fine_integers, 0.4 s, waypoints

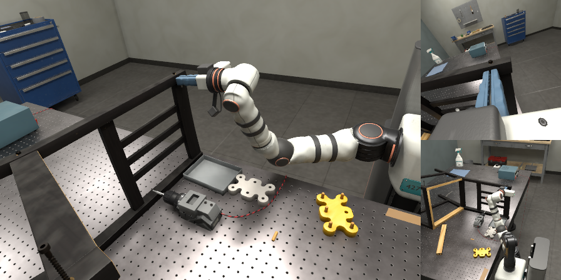R 264 -680 315, -3 -99 -14, -100 3 0, 3. Camera 876 -182 627, -68 -47 -56, -51 86 -10
26415,-68011,31479,12887,-13305,11231,280

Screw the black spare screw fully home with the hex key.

27308,-69954,31433,12910,-13252,11258,0
